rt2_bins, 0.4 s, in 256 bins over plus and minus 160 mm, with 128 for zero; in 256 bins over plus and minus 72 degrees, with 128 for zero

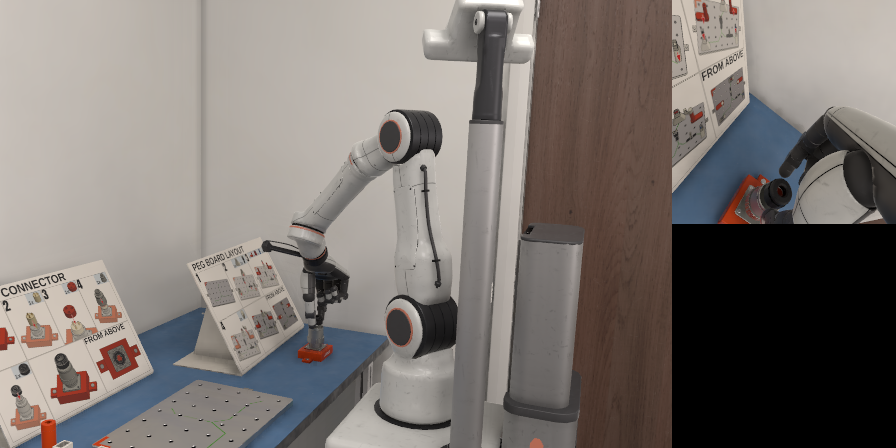R 427 -352 106, 0 -1 -100, 5 -100 1, 27, tips 21 33 177, 21 100 178, 9 62 105, -14 57 94, -30 56 84. Base. Camera -217 1196 614, 36 -92 -15, -93 -36 3

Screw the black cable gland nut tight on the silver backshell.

0 128 128 129 128 128 128 220 128 132 128 128 123 128 128 128 128 128 128 128 128 128 128 128 128 128
